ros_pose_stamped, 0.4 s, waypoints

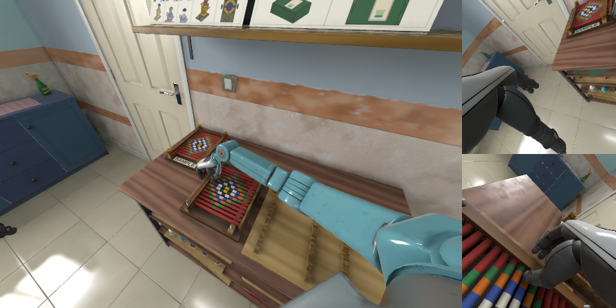R 616 -108 866, 0 -1 -100, 75 66 0, 34, tips 15 22 125, 23 71 126, 6 71 126. L 367 336 1105, 0 0 -100, -100 0 0, 96, tips 15 12 123, 21 -106 124, 4 -106 125. Base. Head -22 41. Camera 127 -31 1431, 70 -28 -65, -37 -93 0
right_pose: {position: {x: 0.6163, y: -0.1085, z: 0.8656}, orientation: {x: 0.413, y: 0.911, z: -0.002, w: 0.002}}
right_gripper: {position: 0.0341}
right_thumb: {thumb_x: 0.0153, thumb_y: 0.0220, thumb_z: 0.1250}
right_index: {index_x: 0.0234, index_y: 0.0708, index_z: 0.1256}
right_middle: {middle_x: 0.0062, middle_y: 0.0712, middle_z: 0.1259}
left_pose: {position: {x: 0.3666, y: 0.3364, z: 1.1048}, orientation: {x: 0.707, y: -0.707, z: 0.000, w: 0.000}}
left_gripper: {position: 0.0960}
left_thumb: {thumb_x: 0.0151, thumb_y: 0.0120, thumb_z: 0.1231}
left_index: {index_x: 0.0212, index_y: -0.1057, index_z: 0.1242}
left_middle: {middle_x: 0.0041, middle_y: -0.1062, middle_z: 0.1253}
base: {forward: 0.0000, left: 0.0000, turn_left: 0.000}
head: {pan: -0.379, tilt: 0.713}

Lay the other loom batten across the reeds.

right_pose: {position: {x: 0.6049, y: -0.1235, z: 0.8978}, orientation: {x: 0.413, y: 0.911, z: -0.002, w: 0.002}}
right_gripper: {position: 0.0339}
right_thumb: {thumb_x: 0.0155, thumb_y: 0.0213, thumb_z: 0.1249}
right_index: {index_x: 0.0231, index_y: 0.0710, index_z: 0.1256}
right_middle: {middle_x: 0.0061, middle_y: 0.0713, middle_z: 0.1259}
base: {forward: 0.0001, left: -0.0001, turn_left: 0.000}
head: {pan: -0.362, tilt: 0.711}
